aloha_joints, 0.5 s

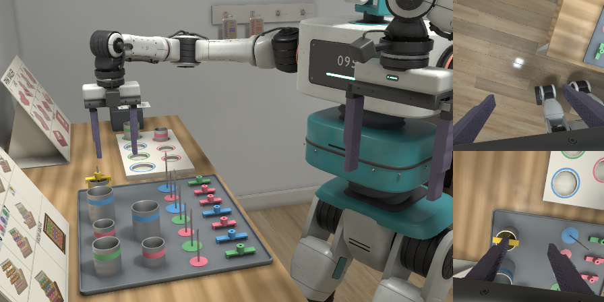R joints 75 71 -65 93 -94 101 -45, 449 -441 927, 0 0 -100, -91 41 0, 74. L joints 110 58 -80 117 -68 108 -116, 362 247 1056, 0 0 -100, 0 -100 0, 128. Torso joints 328. Base. Camera 991 607 1351, -61 -71 -35, -76 65 -1
[1.912, 1.008, -1.405, 2.046, -1.187, 1.881, -2.028, 1.00, 1.304, 1.232, -1.129, 1.625, -1.648, 1.768, -0.780, 0.58, 0.328, 0.000, 0.000, 0.000]

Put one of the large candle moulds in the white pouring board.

[1.912, 1.008, -1.404, 2.046, -1.186, 1.881, -2.028, 1.00, 1.371, 0.875, -1.162, 1.349, -1.756, 1.787, -0.720, 0.58, 0.328, 0.000, 0.000, 0.000]
